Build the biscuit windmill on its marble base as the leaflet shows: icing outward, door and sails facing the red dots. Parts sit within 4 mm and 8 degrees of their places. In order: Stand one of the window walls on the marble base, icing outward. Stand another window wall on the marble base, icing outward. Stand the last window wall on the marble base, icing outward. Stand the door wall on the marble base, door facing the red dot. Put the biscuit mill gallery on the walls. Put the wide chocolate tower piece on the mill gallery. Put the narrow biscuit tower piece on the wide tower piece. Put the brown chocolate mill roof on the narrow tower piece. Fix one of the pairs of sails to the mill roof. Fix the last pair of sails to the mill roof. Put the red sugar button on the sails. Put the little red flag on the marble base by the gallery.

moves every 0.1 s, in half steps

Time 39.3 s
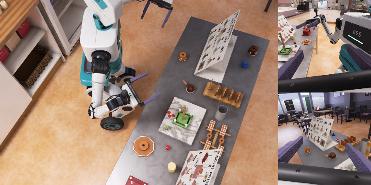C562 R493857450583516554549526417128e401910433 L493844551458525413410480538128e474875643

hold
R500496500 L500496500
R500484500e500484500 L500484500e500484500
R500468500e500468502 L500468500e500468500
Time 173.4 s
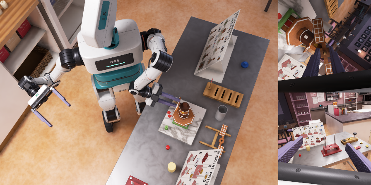C562 R373832393573516433432526432128e332884478 L526875426588543482546431557027e504781436

L500500500
hold
L500500500500500498510
L500500500500500500509
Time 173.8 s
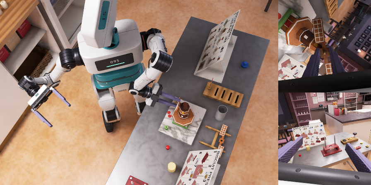C562 R373832393573516433432526432128e332884478 L526875426588543482545431557027e504781436

hold
L500500500500500500500
hold
hold
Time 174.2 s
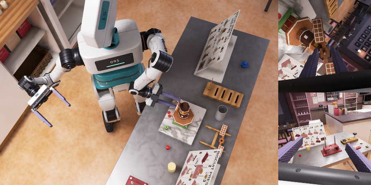C562 R373832393573516433432526432128e332884478 L526875426588543482545431557036e504781436

L498498502
L482496508
L466486517500498502500
L466452517492496507500
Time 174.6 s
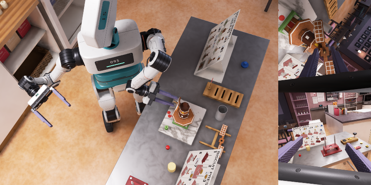C562 R373832393573516433432526432128e332884478 L521872429588544482546432558036e502780436

L474416509482494515500
L480400498475490521500
L489396485473488523500e562422591
L506412456472486525500e569448585
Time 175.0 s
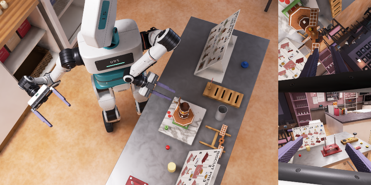C562 R373831393573516434432526432128e333884478 L517850426581554478550453572036e512763453

L522436427470484526500
L542468409467480528500
L554494401467480530500
L566504404468480532500e587544515
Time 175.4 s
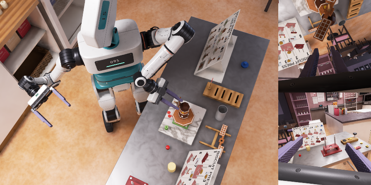C562 R373832393573516434432526432128e333884478 L527845406571566476545483588036e529763463

L575506412468478534503e599562516
L583508422468474536500e602578520
L591508432470472536505e588574528
L597506441471470537500e577572533
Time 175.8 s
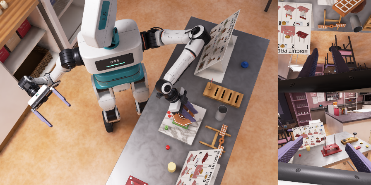C562 R373832393573516434432526432128e332884478 L546846390556578473526514596041e550778468

L601504450471468537503e566568535
L606506464473466539500e553556540
L608506476475466540500e540544542
L609508489479466538500e531536535
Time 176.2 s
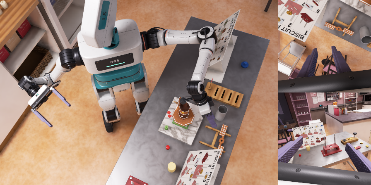C562 R373832393573516434432526432128e332884478 L567846384541586470497534594042e561790476

L605516496481464539504
L586550500483462539500
L561586501488462538500
L538606502490464537500
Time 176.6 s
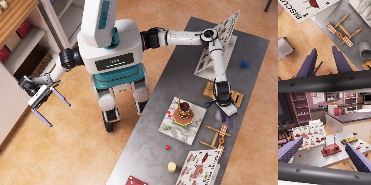C562 R373832393573516433432526432128e333884478 L587860384519593469455537582046e566800480

L524610501492464535500
L514614501495466534500
L508616500497466534500
L504616501499468533500
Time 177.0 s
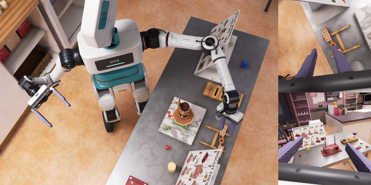C562 R373832393573516434432526432128e332884478 L590886384502595469427523565046e568811478

L502614500500470529500e496546472
L500614500500472527500e491548467
L498612500503474525500
L498604500502478521500
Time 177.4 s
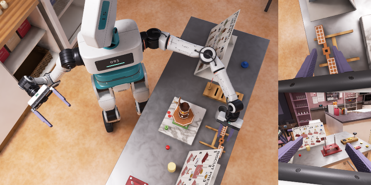C562 R373832393573516434432526432128e332884478 L590912384489595469412505548046e566822470

L498586500501484515500
L498550502500492508500
hold
hold
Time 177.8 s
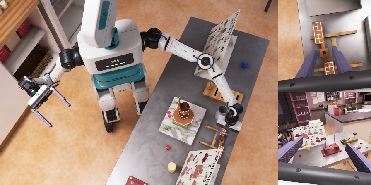C562 R373832393573516433432526432128e332884478 L589921384485594469410500543046e563831466

hold
L506518499500500498497
L508532500502500498496
L504524501
